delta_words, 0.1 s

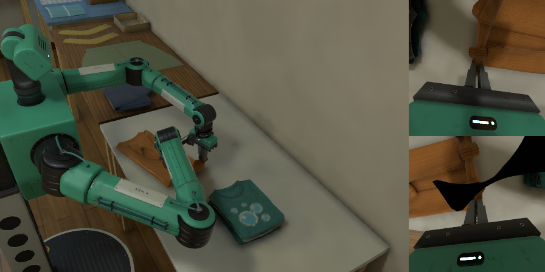R -59 961 993, 16 97 18, 74 0 -68, 4. L 32 961 1095, 1 100 1, -74 0 67, 6. Base. Camera 1045, 3 61 79, 100 -4 0

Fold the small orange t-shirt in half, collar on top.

R left 13 up 21 away 12 tipaway 0 close 4 L left 13 up 21 away 12 tipaway 0 close 6 B500500500
